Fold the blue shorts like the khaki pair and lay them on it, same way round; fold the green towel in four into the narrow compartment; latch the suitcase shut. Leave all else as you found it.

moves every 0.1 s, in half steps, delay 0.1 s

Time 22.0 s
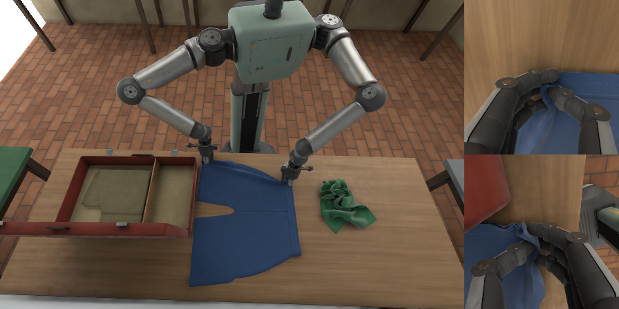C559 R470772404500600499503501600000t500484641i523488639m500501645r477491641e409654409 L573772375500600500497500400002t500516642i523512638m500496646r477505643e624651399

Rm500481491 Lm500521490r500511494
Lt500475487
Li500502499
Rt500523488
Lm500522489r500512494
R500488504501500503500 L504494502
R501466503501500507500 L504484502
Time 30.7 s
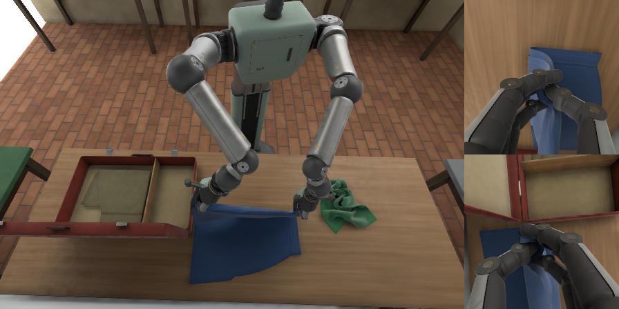C559 R472707323453588501502500600000t500488641i523485638m500504648r477489641e470606375 L573735325501600500497500400001t500513642i523515638m500494648r477507643e595637394

R500498517 L501498518 B507499500
R500496522 L501496520 B508498500
R502496522 L504496523 B508498500
R501498524 L503498525 B509498500
R500498526 L502498527 B511498500
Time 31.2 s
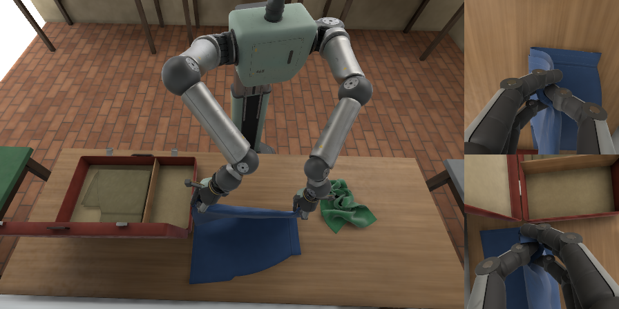C559 R471707323453588501502500600000t500488641i523485638m500504648r477489641e467605372 L572735325501600500497500400001t500513642i523515638m500494648r477507643e603634389

R500496526 L502498527 B512498500
R500498526 L501500529 B513498500
R499498530 L501500530 B513498500
R500496532 L501498530 B514498500
R499496534 L500496532 B515497500
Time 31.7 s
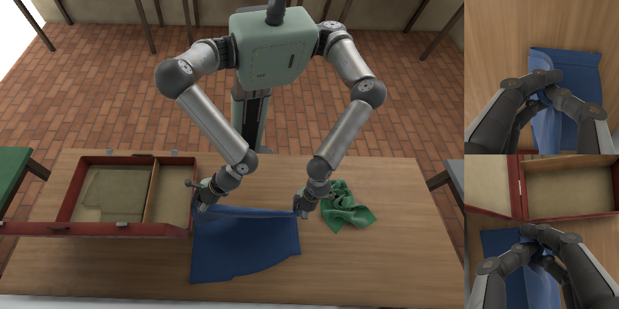C559 R472707323453588501502500600000t500488641i523485638m500504648r477489641e463603366 L573736325501600500497500400001t500513642i523515638m500494648r477507643e610632383

R499496534 L501496535 B515497501
R499498534 L501500535 B516497501
R500498537e496494505 L501500535 B516497500
R501498535 L501498535 B516497500
R499496534 L500498537 B516497500
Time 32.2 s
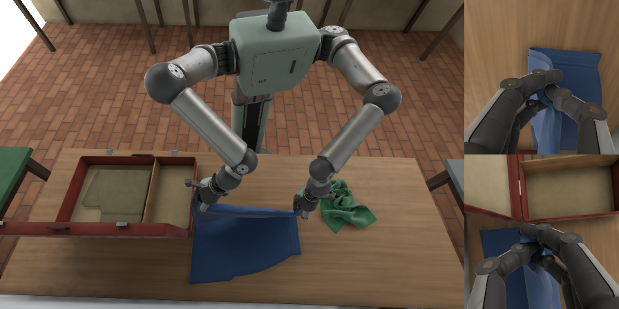C559 R472707323453588501502500600000t500488641i523485638m500504648r477489641e460601360 L573736325501600500497500400001t500513642i523515638m500494648r477507643e617630376

R499496539 L501498539 B517497500
R499498539 L502498538 B517497500
R499498534 L501498535e513490505 B517497500
R500496537 L500498537e511490505 B517497500
R500498537 L500498537e516498504 B516497500
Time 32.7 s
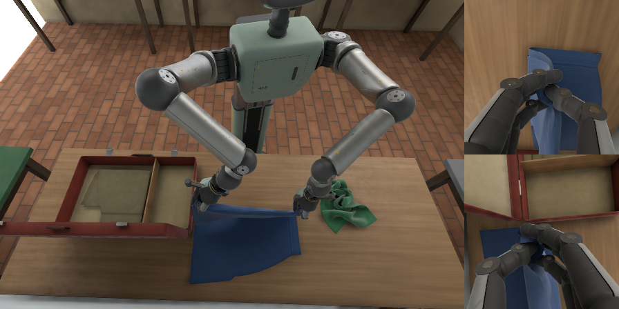C559 R472707323453588501502500600000t500488641i523485638m500504648r477489641e456600353 L573735326501600500497500400001t500513642i523515638m500494648r477507643e623628368

R498498536 L500498537 B516497500
R499498534 L501498535 B516498500
R499496534 L501500535 B516498500
R502496533 L502500533 B515497500
R501498530 L501498530 B514497500
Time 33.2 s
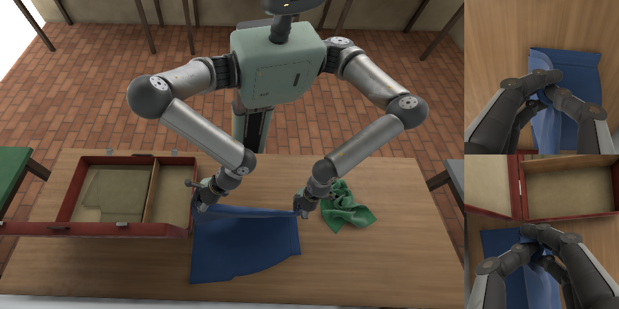C559 R472707323453588501502500600000t500488641i523485638m500504648r477489641e454599347 L573735326501600500497500400001t500513642i523515638m500494648r477507643e627628362

R499498530 L499498530 B514498500
R499498530 L499498528 B513498500
R501496529 L501498529 B512498500
R500498526 L502498527 B511498500
R498498525e501496503 L501498524 B511498500
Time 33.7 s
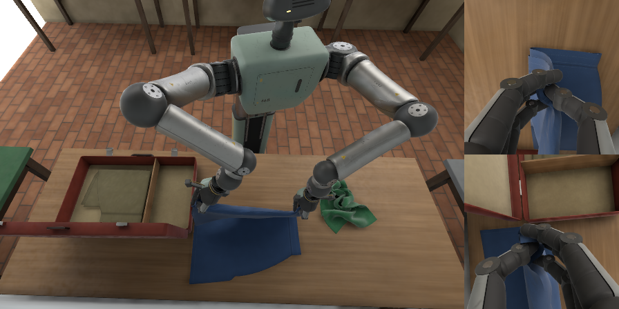C559 R472707323453588501502500600000t500488641i523485638m500504648r477489641e452599340 L573735326500600500497500400001t500513642i523515638m500494648r477507643e631628355

R500498522 L502498522 B510498501
R501496518 L501500520 B508498501
R501496518 L501500518 B507499500
R500498517 L502498516 B506499499
R500498515 L501498513 B506499500
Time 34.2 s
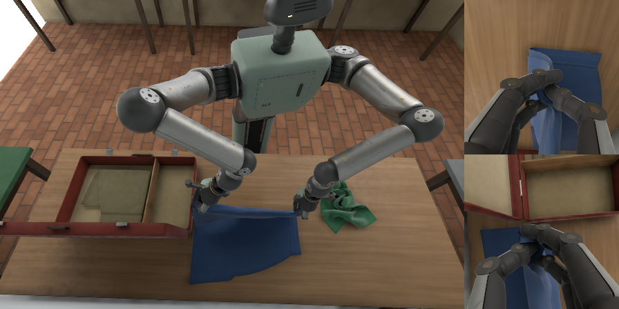C559 R472707322453588501502500600000t500488641i523485638m500504648r477489641e451598336 L573735326500600500497500400001t500513642i523515638m500494648r477507643e633628351

R499498513 L503498510 B505499500
R499498508 L501500507
L501498507 B501500500
L501498507
R502496505
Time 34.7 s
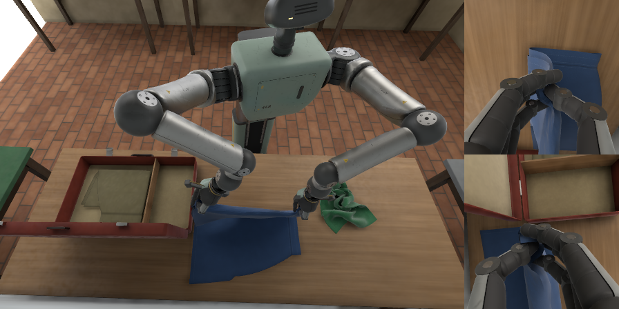C559 R472707322453588501502500600000t500488641i523485638m500504648r477489641e451598335 L573736325500600500497500400001t500513642i523515638m500494648r477507643e633628349

hold
hold
hold
R501498503
hold
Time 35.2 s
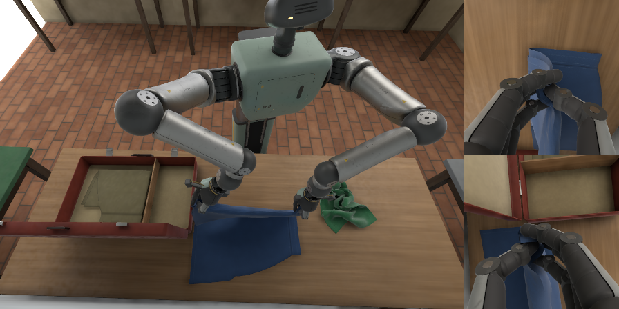C559 R472707322453588501502500600000t500488641i523485638m500504648r477489641e451598335 L573735326500600500497500400001t500513642i523515638m500494648r477507643e633628350

hold
hold
hold
hold
hold
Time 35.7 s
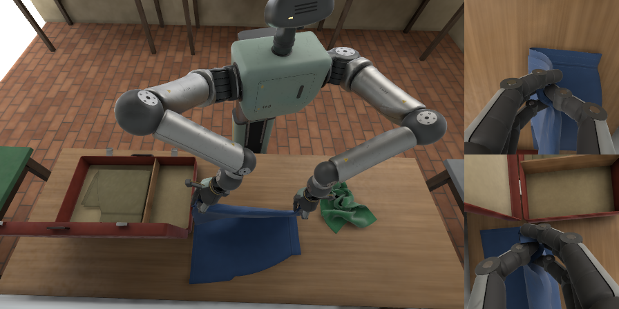C559 R472707323453588501502500600000t500488641i523485638m500504648r477489641e451598335 L573735326500600500497500400001t500513642i523515638m500494648r477507643e633628350

hold
hold
hold
hold
hold
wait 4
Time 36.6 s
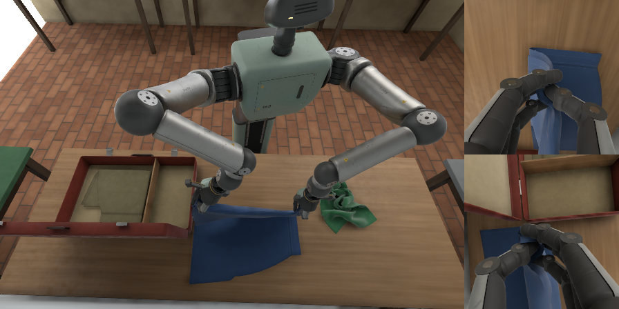C559 R472707323453588501502500600000t500488641i523485638m500504648r477489641e451598335 L573735326500600500497500400001t500513642i523515638m500494648r477507643e633628350

hold
hold
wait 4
R501508513e512494498 L502500505
R499520523e521490496 L501504507
R499524530e516500492 L501504509
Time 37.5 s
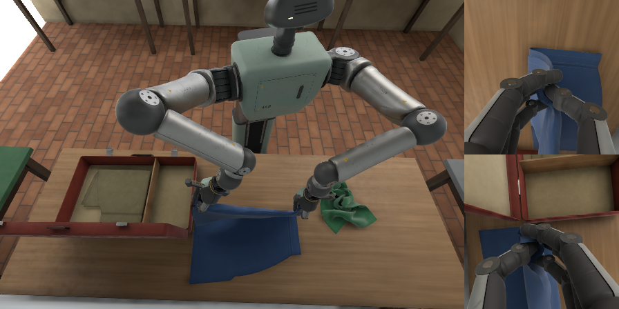C559 R472709325453588501502500600000t500488641i523485638m500504648r477489641e453597335 L573736326501600500497500400001t500513642i523515638m500494648r477507643e633629349

R501522529e509510489 L501504509
R499524528 L501504507
R499524528 L501504507
R499524528 L503504508
R500520526 L503504508
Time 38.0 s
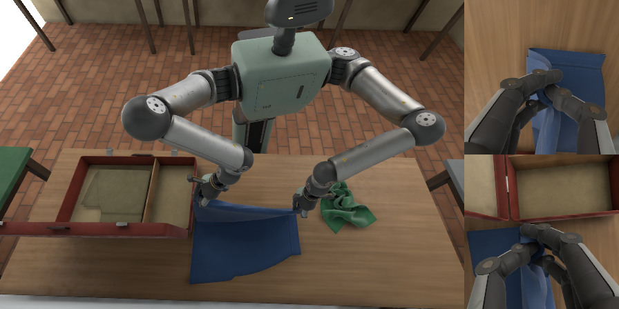C559 R471715331453588501502500600000t500488641i523485638m500504648r477489641e455600332 L573737328501600500497500400001t500513642i523515638m500494648r477507643e633629349

R501512518
hold
R501498503 L500498504
hold
hold
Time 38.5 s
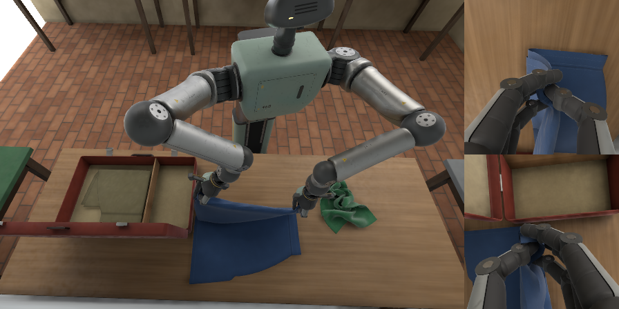C559 R471718334453588501502500600000t500488641i523485638m500504648r477488641e455602330 L573738328501600500497500400001t500513642i523515638m500494648r477507643e633630349

hold
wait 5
R500508483 L501504492
R500516463 L499510480
R498520456 L498514478
R499522454498500499500 L498514478497500501500
